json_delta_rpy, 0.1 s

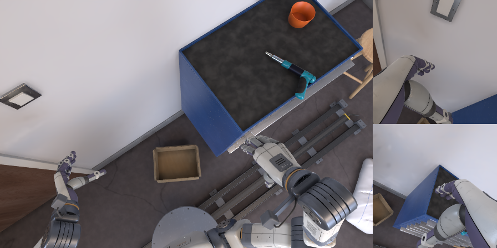R 278 -356 1272, 0 0 -100, 100 0 0, 96, tips 15 -12 123, 21 106 124, 4 106 125, -13 107 122, -28 104 102. L 526 71 1171, 37 -70 -61, -83 -55 13, 96, tips 15 12 123, 21 -106 124, 4 -106 125, -13 -107 122, -28 -104 102. Base. Camera 324 -164 1924, 21 -12 -97, -48 -88 0

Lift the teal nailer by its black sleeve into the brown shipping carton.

{"base": {"forward": 4.2, "left": -31.0, "turn_left": -1.0}}
